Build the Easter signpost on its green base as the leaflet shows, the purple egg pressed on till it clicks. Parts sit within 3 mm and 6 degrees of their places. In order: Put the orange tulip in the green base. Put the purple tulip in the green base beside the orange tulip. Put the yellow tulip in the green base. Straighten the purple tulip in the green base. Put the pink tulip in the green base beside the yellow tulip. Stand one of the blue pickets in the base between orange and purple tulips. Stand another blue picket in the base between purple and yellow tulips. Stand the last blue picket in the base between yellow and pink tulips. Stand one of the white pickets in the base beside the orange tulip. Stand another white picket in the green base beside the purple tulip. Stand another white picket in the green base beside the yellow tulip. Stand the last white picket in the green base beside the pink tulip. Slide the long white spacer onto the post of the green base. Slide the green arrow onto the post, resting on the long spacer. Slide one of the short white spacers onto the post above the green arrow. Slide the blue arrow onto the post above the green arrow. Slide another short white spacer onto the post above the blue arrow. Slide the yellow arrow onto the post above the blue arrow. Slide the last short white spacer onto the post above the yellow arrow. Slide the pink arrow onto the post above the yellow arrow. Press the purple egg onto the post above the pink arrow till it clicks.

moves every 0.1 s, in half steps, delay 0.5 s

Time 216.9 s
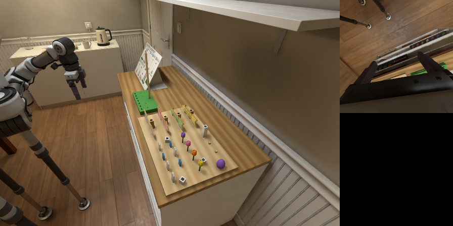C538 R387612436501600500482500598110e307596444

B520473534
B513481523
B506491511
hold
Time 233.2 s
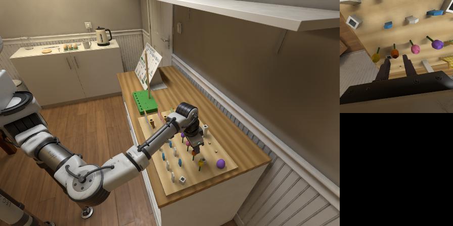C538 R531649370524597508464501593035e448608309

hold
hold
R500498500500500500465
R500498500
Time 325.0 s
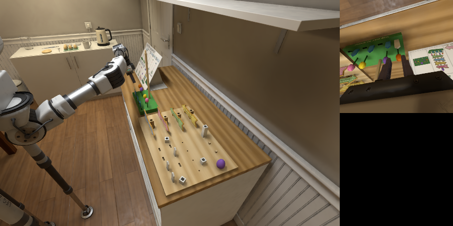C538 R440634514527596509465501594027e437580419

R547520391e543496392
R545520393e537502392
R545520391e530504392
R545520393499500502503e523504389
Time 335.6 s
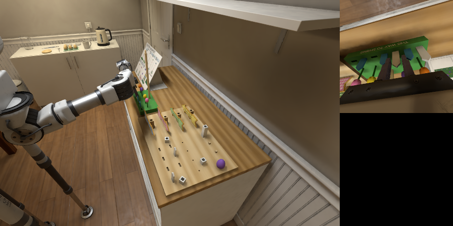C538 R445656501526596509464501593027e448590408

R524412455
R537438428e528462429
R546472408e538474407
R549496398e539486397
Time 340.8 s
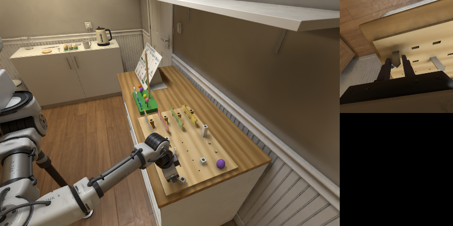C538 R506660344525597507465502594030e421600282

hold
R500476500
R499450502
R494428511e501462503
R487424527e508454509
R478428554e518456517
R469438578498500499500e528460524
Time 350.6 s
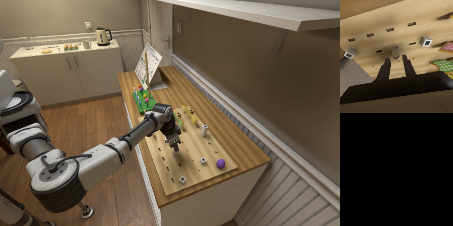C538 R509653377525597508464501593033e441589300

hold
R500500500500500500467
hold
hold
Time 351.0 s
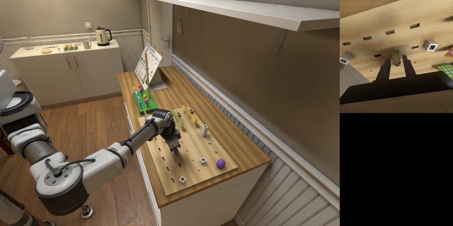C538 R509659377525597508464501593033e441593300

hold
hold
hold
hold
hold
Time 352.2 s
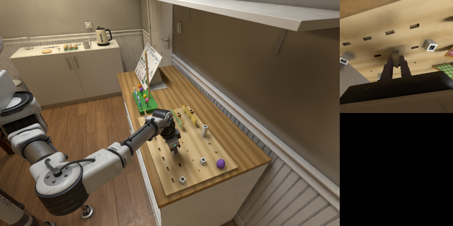C538 R509657377525597508464501593019e441593300

R442474597
R442478597498500499500e535478567
R442478597e534474575
R441478598e533478579
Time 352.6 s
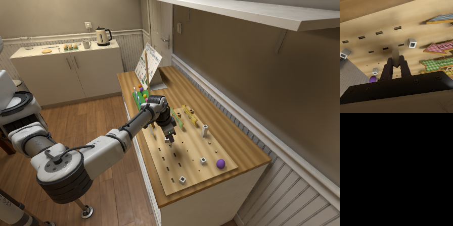C538 R503647388525596507465502593019e443587303

R441480598e529480582
R442482597e526480587
R442480597498500499500
R442480597
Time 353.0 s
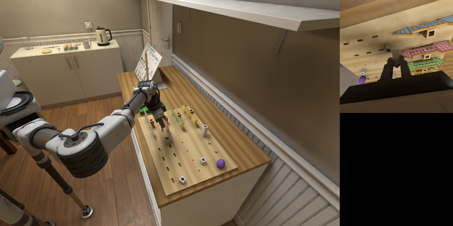C538 R492642407526596506465503594019e450581315

R441484598e515486600
R441490598e508486600
R441496598
R442508597498500499500
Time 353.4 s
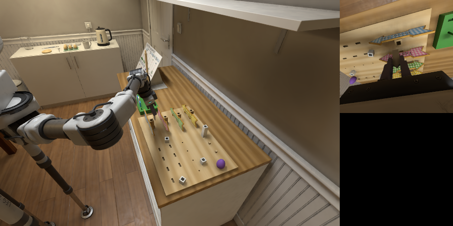C538 R480638427527596506465504594019e456576331

R445524593
R452548581e496520594
R462566561e496528575
R477566537501500498500e499530546
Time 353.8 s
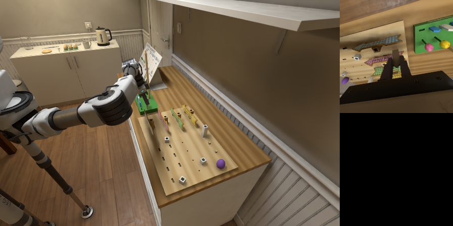C538 R469635447527596506465504594019e459573351

R490554518e502530526
R498532506e502516507
hold
hold
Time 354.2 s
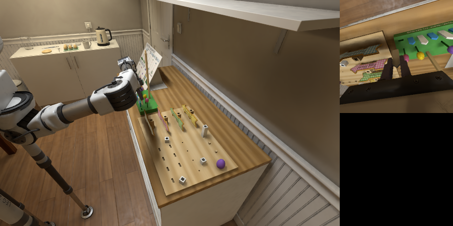C538 R459641465528596504465506594019e459576372

hold
hold
R501506498499500502500
R501512496499498502500
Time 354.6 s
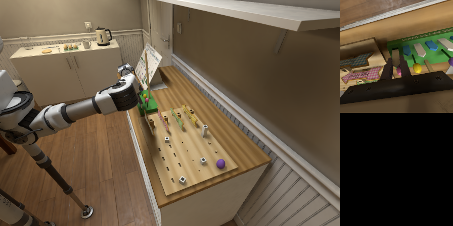C538 R457651469529596505465506594019e459581378

R501516496
R501514498
R500512500504500501500
R500516500506500502500
R502520501505500504500
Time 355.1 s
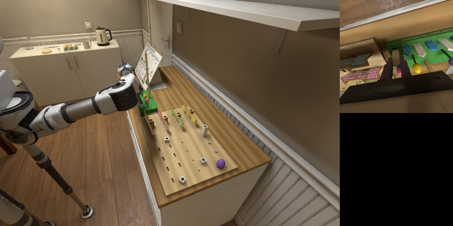C538 R457651469528596505465506593019e459581378

R502526501505500504500
hold
R502526501503500503500
hold
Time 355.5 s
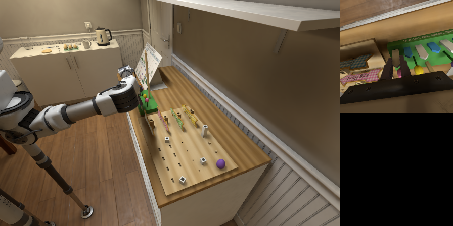C538 R457653468528596506464505593019e460583377

hold
R500510500
R500498500e499494496
R497496501497500501500
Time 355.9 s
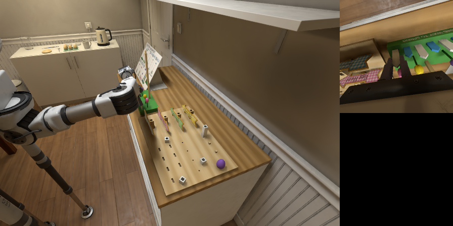C538 R457653468528596509464502593019e460583376

R497494503494500500500
R497498503
R501502503496500499500
R502508501
R500508500500500500500
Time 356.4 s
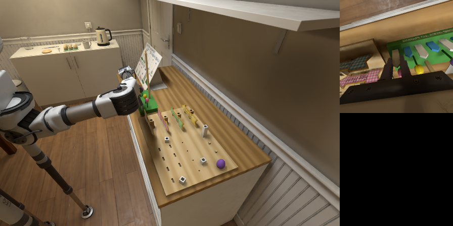C538 R457653468526596509464501593019e460583375

R501510498502500501500
R501512498506500502500
R501514498506500502500
R501512498506500502500
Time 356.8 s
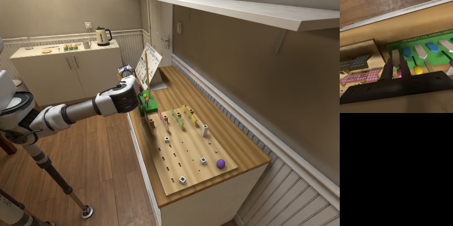C538 R457652468527596506464504593019e460582377

R500508500504500501500
R500504500
hold
hold
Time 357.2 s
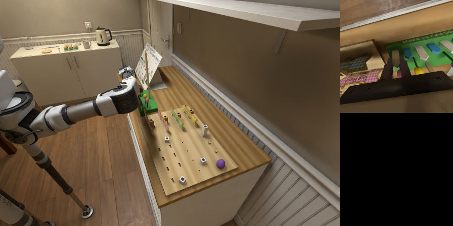C538 R457654468526596507464503593019e460584377

R500502500499500502510
R500502500499500502508
hold
hold
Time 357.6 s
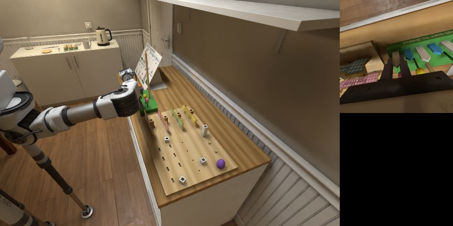C538 R457656468526596510464500593019e461585375

hold
hold
R500488500
R500466500e497478497
R501440498499496497500e494462494
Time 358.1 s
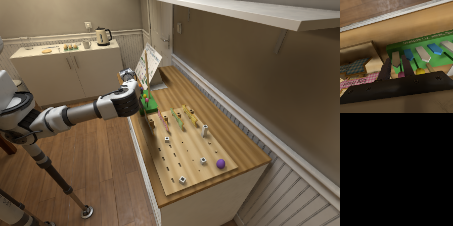C538 R457656468525596509464500593029e461585375

R501424496495490496500e491456497
R503428492489480496500e490460499
R504442489483472494500
R504460487480468491500
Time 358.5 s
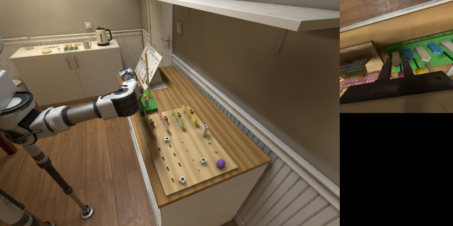C538 R457655468525596509464500593027e461585375

R503472486480466491500
R503482486480464491500
R503488486479464493500
R503492486480466491500e490480509
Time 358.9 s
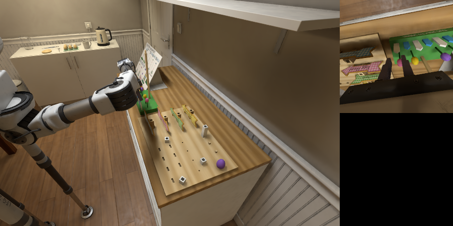C538 R457641467526596507456506589027e459577374

R504494489480466491500
R504496487480464491500
R504496487479464493500e502508507
R504498487480466491500e506518506
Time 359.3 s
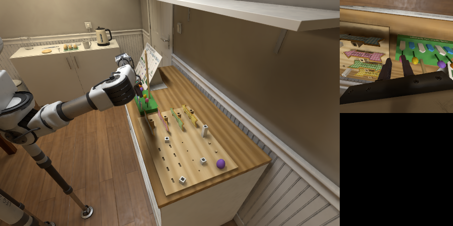C538 R458635464531595500437520575027e458573375

R504500487480466491500
R506502487480466491500
R511500485478466490500
R514500484480466491500
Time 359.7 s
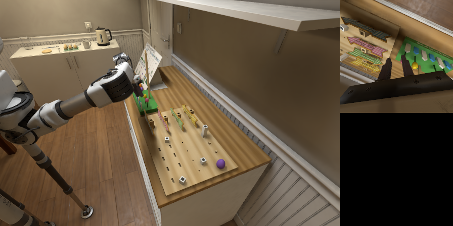C538 R458634462537593495422534553027e456570377

R517502482479464493500
R519504481479464493500e496484488
R523502480480466491500
R528502480480466491500
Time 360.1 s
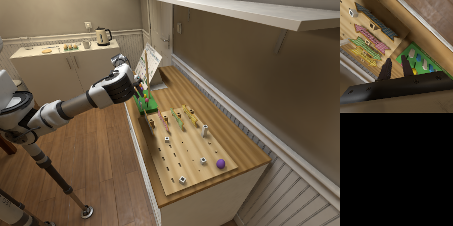C538 R460634459544590491415544528027e457572377

R530502479480466491500
R533504477480464491503e507504473
R536504474480464491500e509510467
R541504474479466493500e515526461
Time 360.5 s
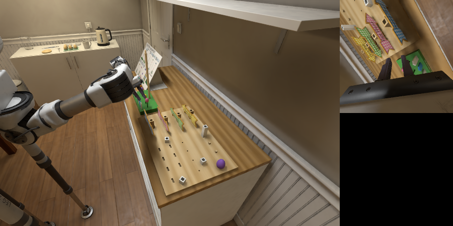C538 R463634455551586489414551500027e456569376

R546504471480466491500e512520460
R548506470480466491500
R553506469480464491500e507512449
R557506469482464492500e508522446
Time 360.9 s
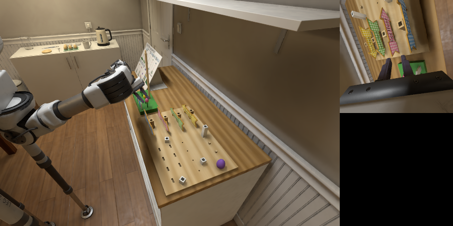C538 R469635451558581490421554472027e456568372

R562508466482466492500
R565508463480466491500
R568508462480464491500
R572508461480464491500e495506439
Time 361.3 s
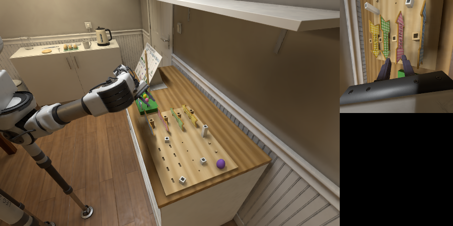C538 R478636445564576493433552446030e459571364

R577508460480466491500
R579510459480466491503
R577510459480466491500
R577510459480464491500
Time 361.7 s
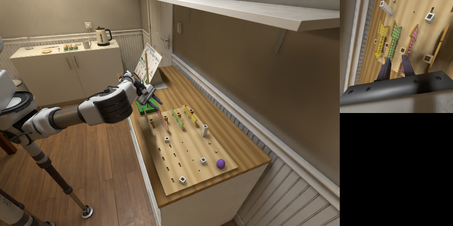C538 R491637438569572498451545425030e459573353

R577510459480464491500e489514446
R577508459482464492500e491526446
R577510459482466492500
R577510460480466491500
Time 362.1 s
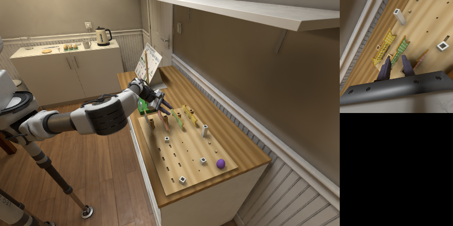C538 R506639429573568505473535410030e458574341

R575510460480464491500
R575510460480464491500
R573510459482466492500
R564508467484470492503
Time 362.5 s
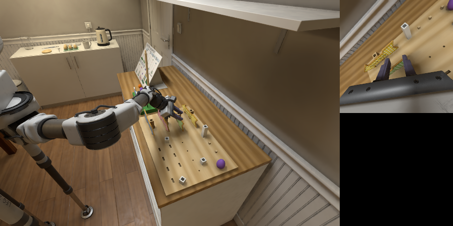C538 R521641421574566513498522403033e455576330

R549506474487478494500
R531504483491486495500e497492501
hold
hold
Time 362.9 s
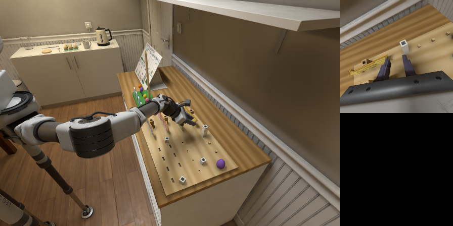C538 R536643412573565522522507403033e453577324

hold
hold
hold
hold
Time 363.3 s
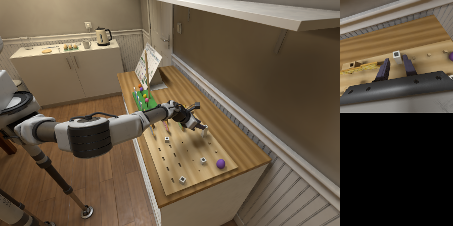C538 R545644407572564526536498407036e453576323

R511510504500498500500
R521522507
R528532510500498500500
R527532509
R523528508
R516524508
R511514504
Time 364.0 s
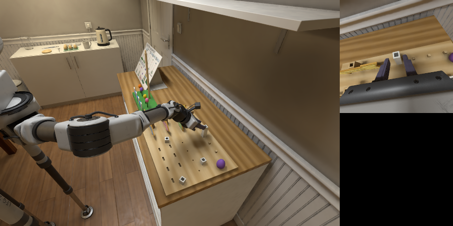C538 R546645407572564527536498407036e453576324

hold
R500500500
R500500500500500500464
R500500500
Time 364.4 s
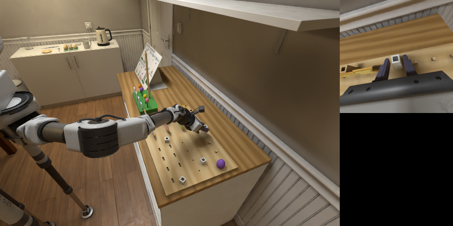C538 R551651409572564527537498407036e456581327

hold
hold
hold
hold
hold
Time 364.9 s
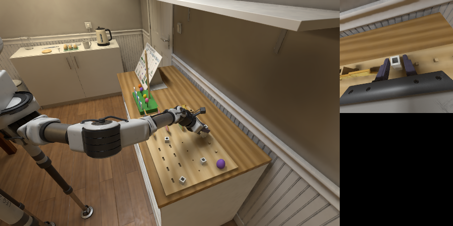C538 R552653410572564527537498407036e457583329

hold
R500476500
R497450501
R485432512
R468430525
R450428540e489468496
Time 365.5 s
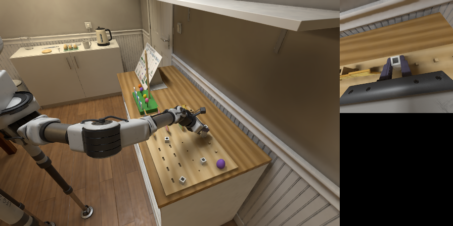C538 R552653410572564527537498407021e457583329

R439426549e492488491
R433426553e498502493
R433428553e501506496
R433428555e500492506
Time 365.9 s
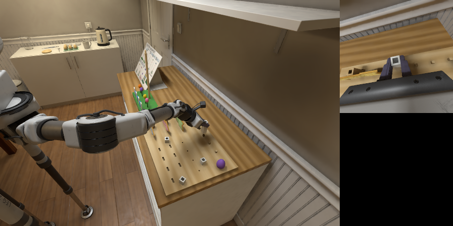C538 R551643411572564527537498407021e455578328

R433430555501500498500e503490516
R430432557e504490520
R430432557e508498526
R430434557e510500533
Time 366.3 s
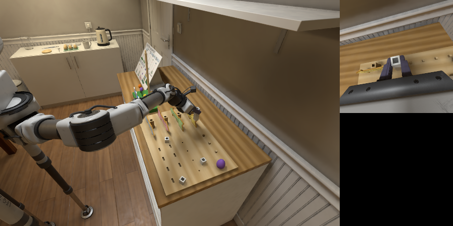C538 R539629421572564527537498407021e453574327

R430432557e508490539
R430432557e511496544
R431432555e509488549
R431434555e511494556
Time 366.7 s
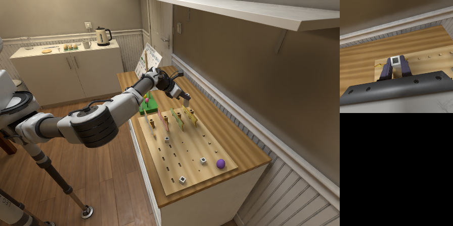C538 R525615432572563527537498407021e454572330

R432432557e507488561
R432432557e504488569
R432432557e503492573
R430432557e500488576
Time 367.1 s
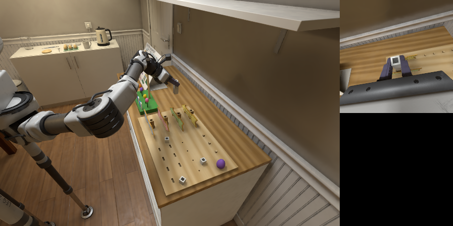C538 R511601444572563528537499407021e456571337

R430434557e490470575
R430432557
R430434557
R433434555e481480582
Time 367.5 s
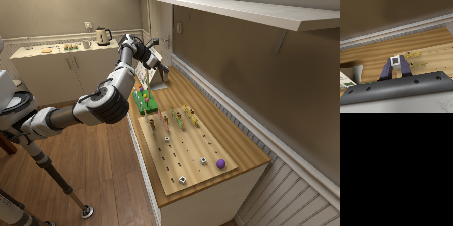C538 R497587455572563527536499407021e457569349

R438440551e479486580
R450452540
R465464528
R480480514
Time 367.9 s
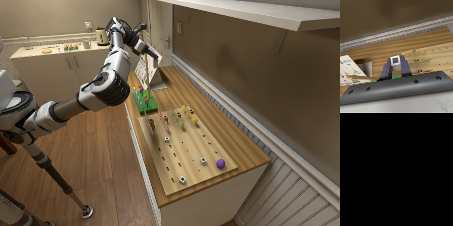C538 R483574467572563527536499407021e456564363

hold
hold
hold
R500500500
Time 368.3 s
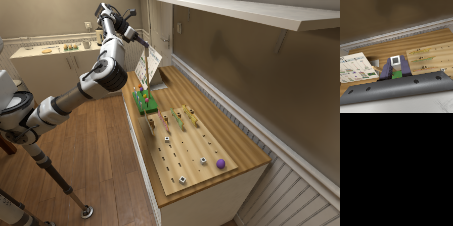C538 R472563476572563527536499407021e452560378

R498500512
R497500535
R495500559498500499500
R493502578
R491502583
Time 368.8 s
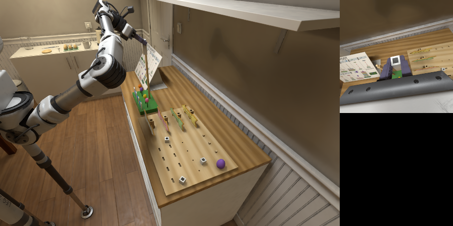C538 R470561478572563528536499407021e450558380

R491504583
R495510566
R495524539
R500534513
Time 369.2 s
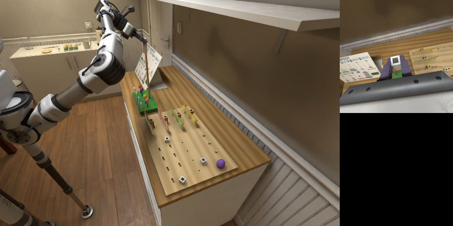C538 R470561485572563527536498407021e448558386

R502538501e511512493
R501546498
R500560500
R502582501
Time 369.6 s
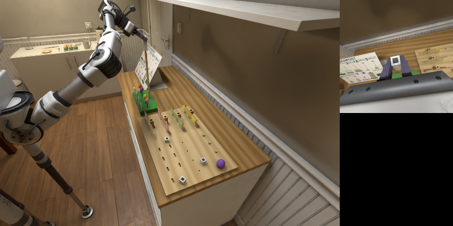C538 R468562500573563527536498407021e442559401

R500594500
R500604500e526544492
R500608500e523546493
R502610501e521548494
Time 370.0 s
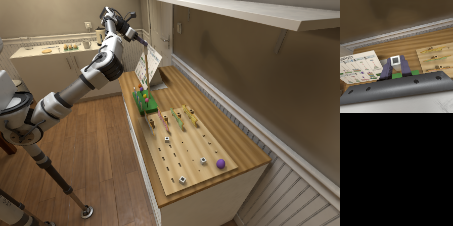C538 R468570501573563527536499407021e443562401

R502610501499502502500e518552496
R500608500e515550499
R500608500e513550498
R502608501e511550498
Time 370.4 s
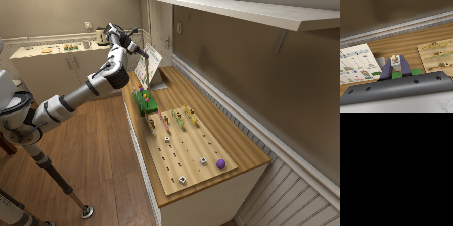C538 R468589501573563527536498407021e448570399

R502608501
R502608501
R500608500
R500598500
